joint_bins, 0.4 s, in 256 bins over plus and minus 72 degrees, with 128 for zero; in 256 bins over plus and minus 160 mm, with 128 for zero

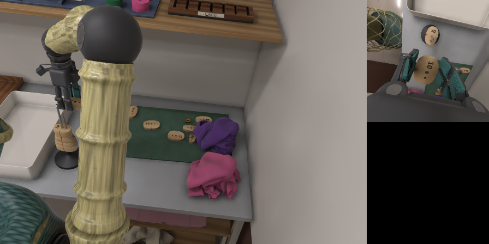R joints 157 3 38 105 -19 -60 -44, 614 66 332, 0 0 -100, 100 -3 0, 52. Torso joints 562. Base. Camera -204 -415 1058, 74 6 -67, 15 -99 8

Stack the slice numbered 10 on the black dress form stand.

126 121 132 122 131 127 132 100 128 128 128 128
